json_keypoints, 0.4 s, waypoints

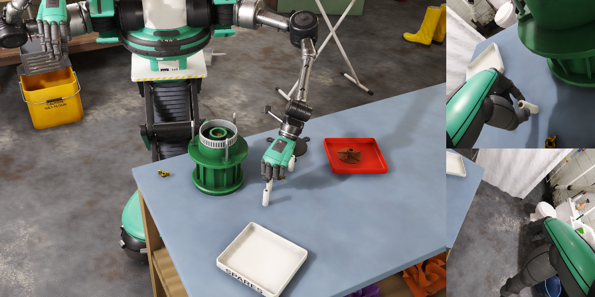R 362 -283 1240, 1 -1 -100, 100 0 1, 96, tips 15 -12 123, 21 106 124, 4 106 125, -13 107 122, -28 104 102. L 576 281 875, -1 0 -100, -71 71 1, 3, tips 15 -35 124, 16 -61 125, 6 -44 73, -10 -40 65, -21 -39 58. Base. Camera 1574 -8 1782, -78 11 -61, 13 99 1
{"right": {"points": [361.3, -282.0, 1360.5, 304.0, -282.9, 1240.2, 420.0, -282.9, 1240.8], "thumb": [14.9, -12.0, 123.1], "index": [21.1, 105.6, 124.2], "middle": [3.9, 106.3, 125.3], "ring": [-12.6, 106.7, 121.6], "little": [-28.1, 104.4, 102.2]}, "left": {"points": [576.4, 280.1, 995.1, 567.7, 288.6, 875.2, 583.9, 272.4, 875.1], "thumb": [15.3, -34.6, 124.0], "index": [15.6, -61.3, 124.8], "middle": [6.2, -43.8, 73.1], "ring": [-9.9, -40.2, 64.8], "little": [-21.0, -39.3, 58.4]}, "base": [0.0, 0.0, 0.000]}

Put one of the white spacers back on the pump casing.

{"right": {"points": [361.3, -282.0, 1360.5, 304.0, -283.0, 1240.2, 420.0, -283.0, 1240.8]}, "left": {"points": [575.3, 277.2, 1024.2, 567.6, 284.7, 904.2, 581.8, 270.6, 904.1], "thumb": [17.1, -48.1, 119.3], "index": [17.5, -48.7, 121.1], "middle": [6.2, -43.8, 69.2], "ring": [-9.9, -40.2, 60.8], "little": [-20.0, -39.3, 55.4]}, "base": [0.1, 0.0, 0.000]}
